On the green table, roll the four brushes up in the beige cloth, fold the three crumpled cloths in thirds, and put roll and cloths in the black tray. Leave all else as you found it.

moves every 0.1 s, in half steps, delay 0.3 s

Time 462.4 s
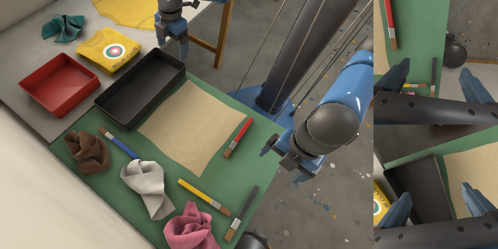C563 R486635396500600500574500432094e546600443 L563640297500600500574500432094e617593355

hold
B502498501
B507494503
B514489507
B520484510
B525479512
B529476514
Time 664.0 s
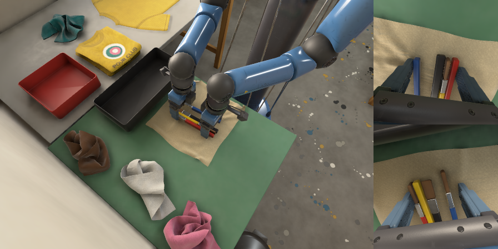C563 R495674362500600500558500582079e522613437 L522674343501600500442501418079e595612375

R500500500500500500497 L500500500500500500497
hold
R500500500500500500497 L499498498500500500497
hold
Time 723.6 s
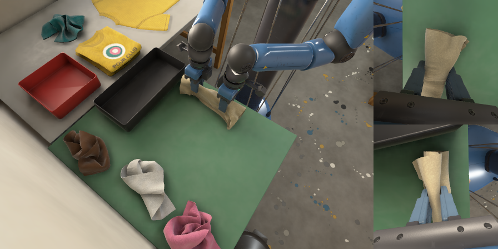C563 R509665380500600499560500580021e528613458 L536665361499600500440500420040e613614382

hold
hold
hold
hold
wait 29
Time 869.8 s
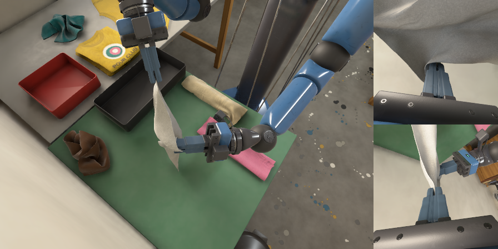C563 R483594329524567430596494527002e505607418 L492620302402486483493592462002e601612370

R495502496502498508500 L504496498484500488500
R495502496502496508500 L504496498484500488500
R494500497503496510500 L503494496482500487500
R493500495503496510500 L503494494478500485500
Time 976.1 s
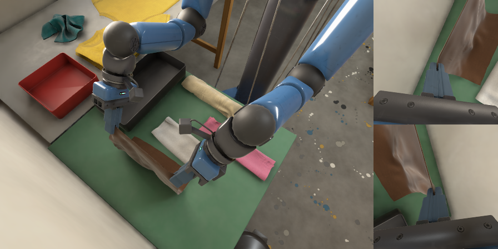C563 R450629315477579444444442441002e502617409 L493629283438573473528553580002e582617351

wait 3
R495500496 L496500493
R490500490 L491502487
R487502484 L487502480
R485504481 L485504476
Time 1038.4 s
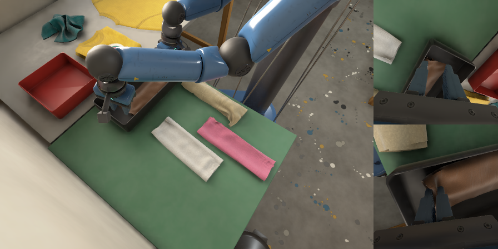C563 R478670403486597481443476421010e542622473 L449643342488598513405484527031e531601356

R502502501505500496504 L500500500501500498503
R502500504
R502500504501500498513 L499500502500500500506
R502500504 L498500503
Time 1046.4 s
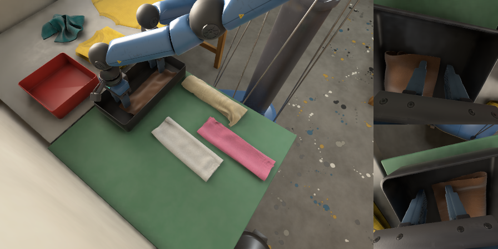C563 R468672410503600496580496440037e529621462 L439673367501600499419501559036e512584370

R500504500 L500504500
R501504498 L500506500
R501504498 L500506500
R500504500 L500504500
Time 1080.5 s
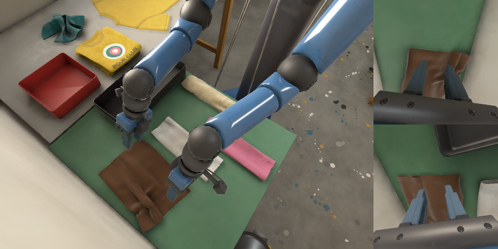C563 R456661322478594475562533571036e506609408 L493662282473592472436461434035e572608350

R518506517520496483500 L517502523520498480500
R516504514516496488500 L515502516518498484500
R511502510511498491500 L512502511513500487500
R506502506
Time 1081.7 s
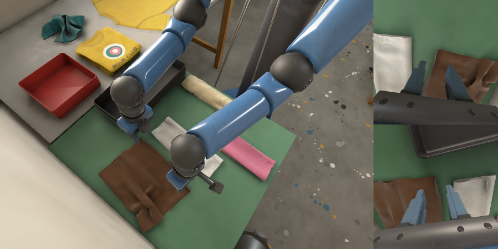C563 R462663328498600497562504578039e501603400 L499664290498600497430496429039e562600342

R501534502502498499500 L500534500502510499500
R502524499 L501524502502506499500
R502512499500498500500 L500512500500504500500
hold
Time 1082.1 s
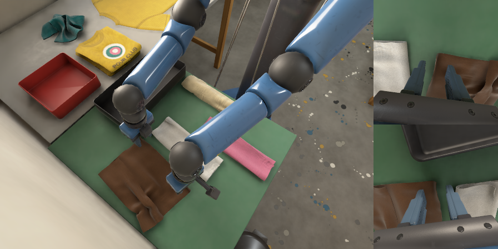C563 R462671328499600499561502579039e500602399 L499671290499600499425499434039e561598341

hold
L501498502
hold
hold
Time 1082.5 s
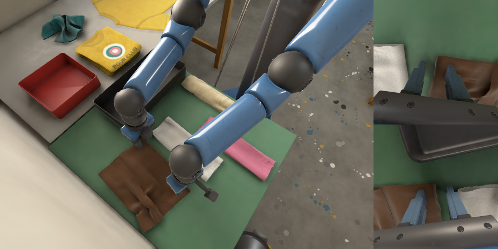C563 R462673328499600499560502580039e500601398 L499674290499600499423499436039e560596340

L500500500
R500502500 L500502500
R501504502 L500506500
R500504500 L500506500
R500506500 L501506502
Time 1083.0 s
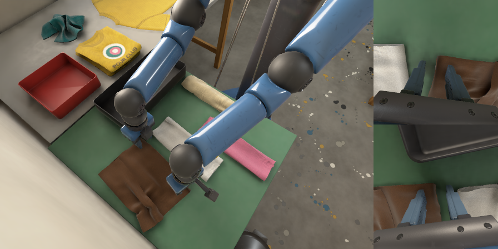C563 R462673328499600499560502580039e500601398 L499674290499600499423499436039e560597340

R500506500 L500506500
R500506500500500500496 L500506500500500500496
R499506498 L500506500
R498508497 L497506499
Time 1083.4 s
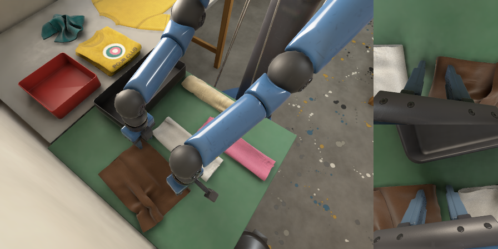C563 R462675328499600499560501580039e499601398 L499675290499600499423499436039e560596340

R496508498500500500496 L496506498
R496506498502500499496 L496506498502500499496
R498506497502500499496 L495506496
R498508497502500499496 L498506497502500499496
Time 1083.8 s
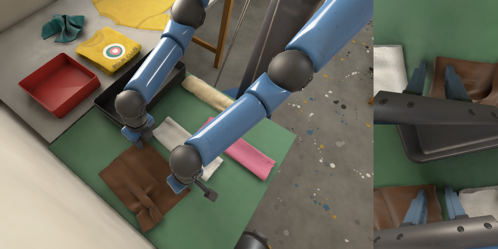C563 R462675327499600498560502580033e499600397 L499675290499600498423498436035e559595339

R496508498500500500496 L498506497
R496506498500500500496 L496506498500500500496
R498506497502500499496 L496506498
R498506497502500499496 L498506497502500499496
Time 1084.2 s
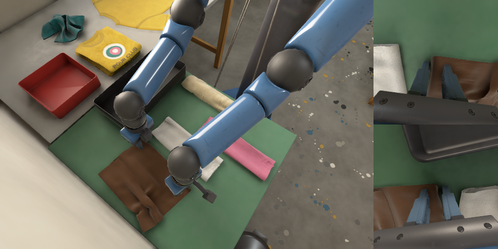C563 R461675326499600499560502580024e498599396 L498675289499600499423499436027e557593338

R498506497501500497496 L498506497
R496506498501500497496 L498508497502500499496
R497506499500500500496
R500508500 L500506500500500500496
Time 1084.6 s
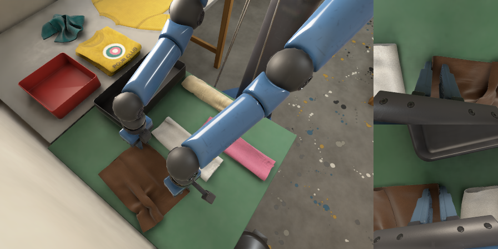C563 R461675326498600499560502580018e498598395 L497675289499600499423498436018e557592337

hold
hold
hold
R500506500502500499497 L500504500502500499497
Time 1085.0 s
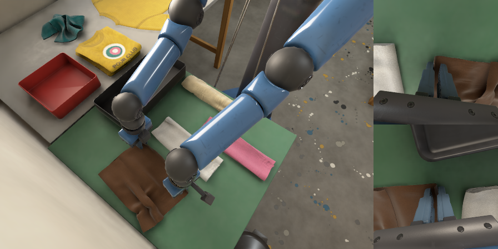C563 R461675325499600498560502580012e498598395 L497675288499600499423498436012e556591337

R499504498502500499505 L499502498502500499505
R498500497502500499505 L498500497500500500505
R496498498500500500505 L495498496500500500505
R496496498500500500505 L496498498500500500505
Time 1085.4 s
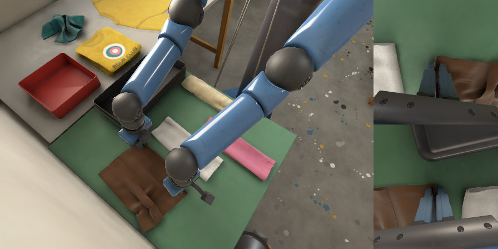C563 R461675325499600498560502580010e497597395 L497675288499600499423498436010e556591337

R499496498500500500505 L499496498500500500505
R501496497500500500505 L502498499500500500505
hold
L501502502500500500505
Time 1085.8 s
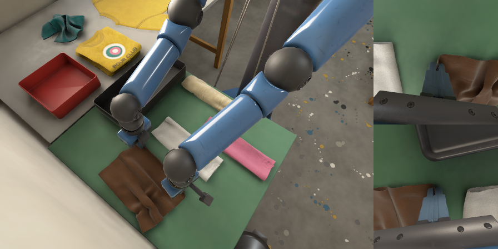C563 R460675325499600499560501580002e497597394 L496674288499600499423498436003e555590336

hold
hold
hold
R502496503 L508496505502496499500
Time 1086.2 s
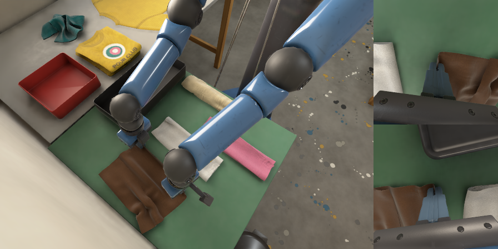C563 R460674324499600499560502580002e497596394 L496674288499600499423498436002e555590336

R505492508502502499500 L516492511503492498500
R509490511501504497500 L521490518502490499500
R509488511501504497500 L522490519502490499500
R510488512 L520490520502492499500
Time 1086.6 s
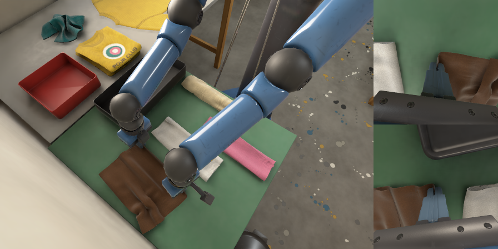C563 R460674325499600499561501580002e497597394 L497674288500600499425499434002e556591337

R511490514 L517492520500492500500
R512492516500502500500 L517492520500492500500
R514492517 L516492518500492500500
R515492516 L517494520500494500500
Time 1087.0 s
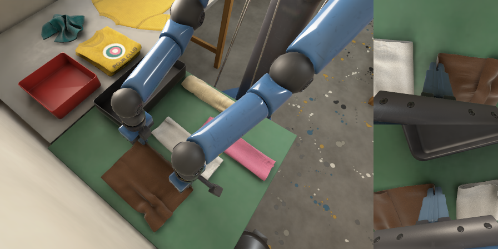C563 R462671327500600500562500578002e499600397 L501671292500600500429500429002e562599341

R515494516 L517494520500494500500
R515496519 L518496521
R516498521 L519496523502496499500
R518498524 L521498525502496499500
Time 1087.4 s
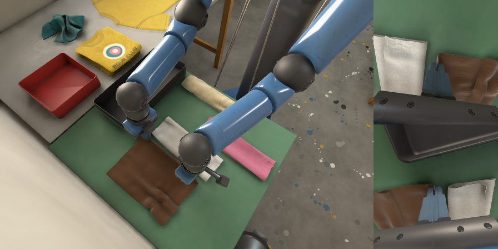C563 R465670331500600499563500578002e502604402 L505670297500600500433500426002e567604346

R518498524 L521498525500496500500
R519498523 L519498523
R518498521 L517498523500498500500
R512498516 L515498519
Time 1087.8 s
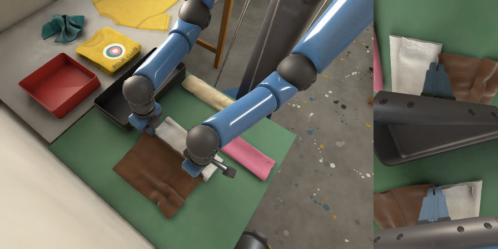C563 R469669336500600499563500578002e505608407 L509669302500600501435500424002e571608350

R509500513 L510498512
L504500507
hold
hold
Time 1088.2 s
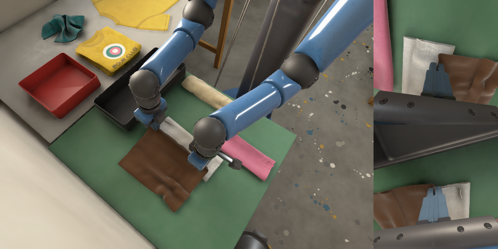C563 R472669340500600499563500578002e508612412 L513669307500600500436500423002e577612355

hold
hold
R497490495 L498492497498498501500
R494482490499500503500 L495484492
R490478485 L491480487498498501500
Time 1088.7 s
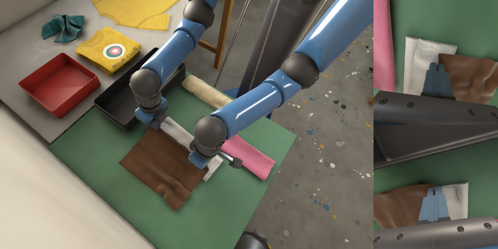C563 R473669340500600500563500578002e508612412 L513669307500600500436500423002e577612355

R488476481497498502500 L488478484497496502500
R487476480497498502500 L486478483497498502500
R486478483497500502500 L486478483497500502500
R485478481 L488478481497498502500
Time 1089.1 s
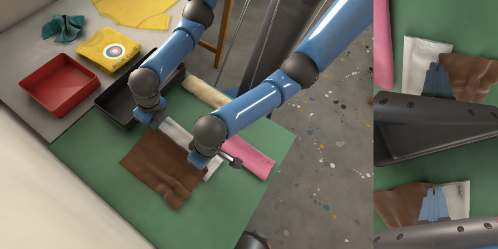C563 R471665338499600499563502578002e507610410 L512666305499600499438499422002e575611354

R484478479498500504500 L487480480497498502500
R484482479498500504500 L484482479497500502500
R484486479497500502500 L484484479497500502500
R483488477497500502500 L483488477497500502500
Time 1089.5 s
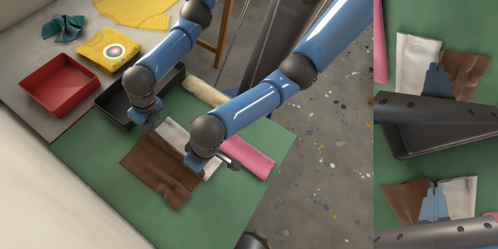C563 R468661334498600497562504578002e505609407 L509661301498600497438496421002e573610352

R481490474495500503500 L481490474495500503500
R480492472495500503500 L480492472495500503500
R480494472495500503500 L480494472495500503500
R482494476495500503500 L482496476495500503500
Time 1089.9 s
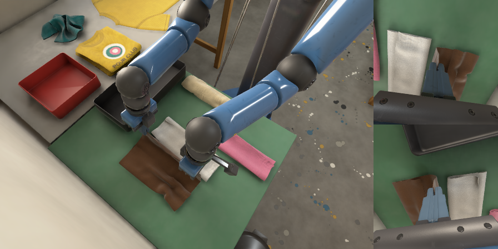C563 R465658329496600495562507578002e503606403 L505658296496600494439493421002e570607349

R486496483 L486496483
R492498491498500501500 L494496490
L499498498498500501500
L500500500
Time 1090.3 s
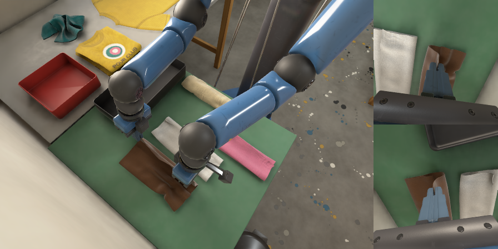C563 R460656323493599491562511578002e501602399 L501657290494599491439489422002e567604346

hold
hold
hold
R495502492499500503500 L494502494499500503500
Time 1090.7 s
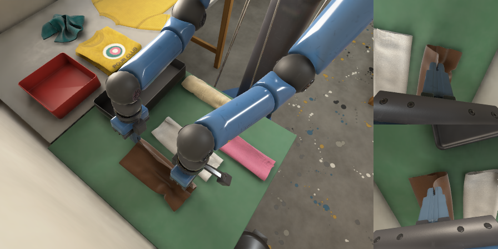C563 R459656322493599490562512578002e500602399 L500657289493599490439488422002e566603345

R488506484496498505500 L490504488498498504500
R483510477493496504500 L485508481496498505500
R482514476493498504500 L483510477494498506500
R482514476493498504500 L482512479493500504500
